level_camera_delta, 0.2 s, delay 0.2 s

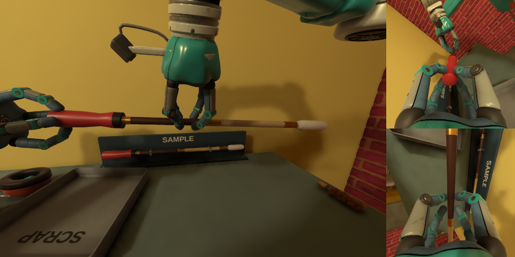R -12 41 237, -9 91 41, 63 -27 73, 23, tips 0 -17 124, 19 0 124, 0 19 123, -20 0 123. L -222 36 211, 99 -4 15, 15 10 -98, 21, tips 0 15 121, 17 0 121, 0 -19 122, -18 0 122. Base. Camera 1094, 0 24 97, 100 0 0

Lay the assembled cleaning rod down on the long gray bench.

R500500500500500500477t500528480i461500469m500463471r537500473 L500500500500500499485t499476484i460495459m497544459r540494467
